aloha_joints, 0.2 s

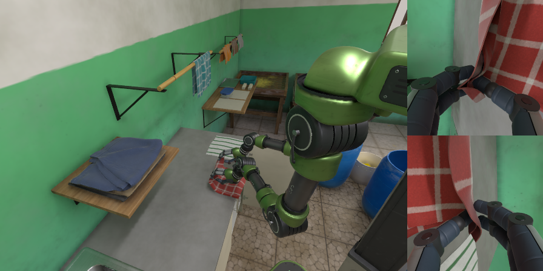R joints -15 18 64 16 -62 -32, 677 26 999, 65 63 -42, 35 25 90, 0, tips 0 -8 147, 12 7 148, -12 8 148. L joints -23 -1 89 -19 -71 57, 582 157 1000, 80 43 -42, -34 -25 -91, 0, tips 0 5 142, 12 -8 145, -12 -7 144. Torso joints 843. Base. Camera -87 647 1838, 69 -46 -56, -58 -81 -5
[-0.393, -0.014, 1.546, -0.334, -1.232, 0.989, 0.00, 0.000, 0.005, 0.142, 0.012, -0.008, 0.145, -0.012, -0.007, 0.144, -0.257, 0.322, 1.115, 0.273, -1.081, -0.557, 0.00, 0.000, -0.008, 0.147, 0.012, 0.007, 0.148, -0.012, 0.008, 0.148, 0.843, 0.000, 0.000, 0.000]

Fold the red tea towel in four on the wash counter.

[-0.422, -0.038, 1.590, -0.337, -1.258, 1.002, 0.00, 0.000, -0.008, 0.134, 0.012, 0.004, 0.139, -0.012, 0.005, 0.139, -0.247, 0.271, 1.205, 0.269, -1.120, -0.549, 0.00, 0.000, 0.006, 0.140, 0.012, -0.005, 0.143, -0.012, -0.004, 0.143, 0.843, 0.000, 0.000, 0.000]
